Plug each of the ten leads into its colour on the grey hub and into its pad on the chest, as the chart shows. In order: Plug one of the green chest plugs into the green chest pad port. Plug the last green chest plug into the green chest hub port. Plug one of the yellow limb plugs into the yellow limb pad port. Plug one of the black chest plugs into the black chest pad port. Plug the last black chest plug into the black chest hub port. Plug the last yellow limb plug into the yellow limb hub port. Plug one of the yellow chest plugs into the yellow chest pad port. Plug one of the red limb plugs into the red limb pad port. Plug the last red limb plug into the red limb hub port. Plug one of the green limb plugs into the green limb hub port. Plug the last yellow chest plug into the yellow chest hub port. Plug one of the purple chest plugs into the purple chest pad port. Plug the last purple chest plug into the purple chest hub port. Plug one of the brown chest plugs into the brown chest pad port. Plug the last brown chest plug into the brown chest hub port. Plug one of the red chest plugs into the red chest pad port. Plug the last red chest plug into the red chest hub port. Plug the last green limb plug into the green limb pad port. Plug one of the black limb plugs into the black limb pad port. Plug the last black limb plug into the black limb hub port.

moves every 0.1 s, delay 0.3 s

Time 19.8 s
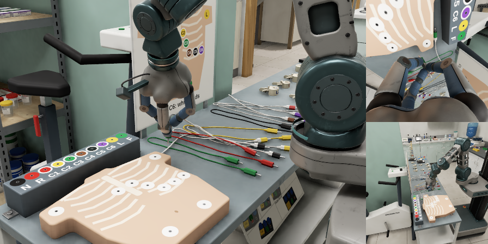C522 R492580449500590543503457590125t500475662i510500654m500619642r490500654e544479399

R491497467510476502500
R494498477507483502500
R496500488504491501500
R497501493502494501500
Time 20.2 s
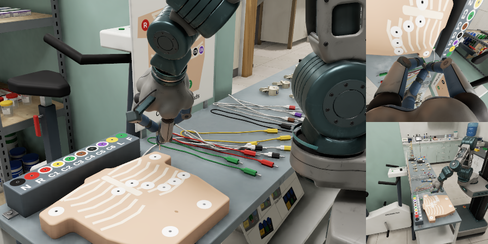C522 R488577435480582554473443577125t500475662i510500654m500619642r490500654e551477390

R495501492501494501500e501500483
R496501492501494501500e499500468
R500500493502495501500e501500463
R502499494503495502500e503500473
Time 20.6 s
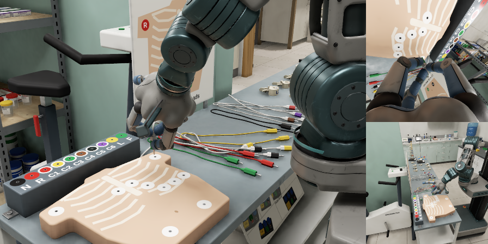C522 R486578431472579554465439571125t500475662i510500654m500619642r490500654e553477386

R501499495503495502500e504500483
R499501494502494501500e502500487
R497508490503492501500e495501484
R497515487504491502500e488503485
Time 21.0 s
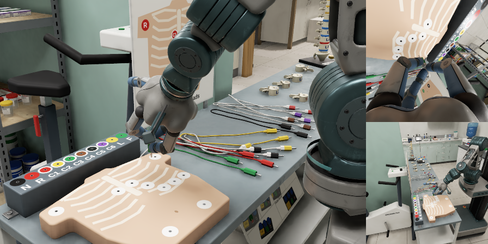C522 R485577428465577554461436566125t500475662i510500654m500619642r490500654e554477374

R498522489502494502500e482505492
R499524495e478507499
R500517499e484506501
Re494503500
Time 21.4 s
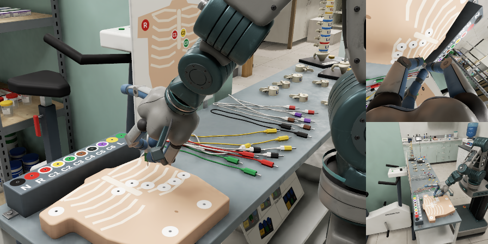C522 R484583423458574553456432559125t500475662i510500654m500619642r490500654e550479369

R500500500
hold
hold
hold
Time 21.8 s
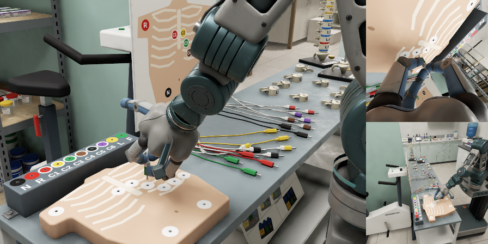C522 R484588423458574553456432559125t500475662i510500654m500619642r490500654e546480369

R500505500500500499500
R500509501499500498500
R500510501
R501507501e496504500
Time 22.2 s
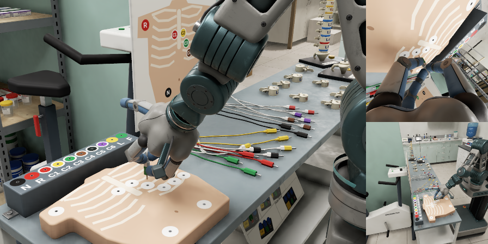C522 R484588423458574553456433559125t500475662i510500654m500619642r490500654e545480370

R501506500e497505498
R500506499e496504499
hold
hold
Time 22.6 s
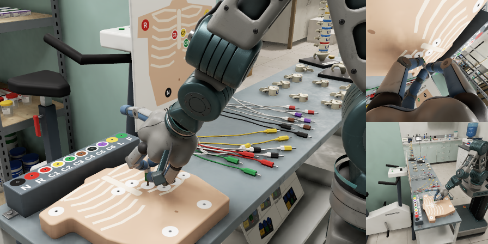C522 R484592423459575552455434560125t500475662i510500654m500619642r490500654e542482370

hold
R500502500495500496500
R499502501490500492500e505498506
R498502503485500489500
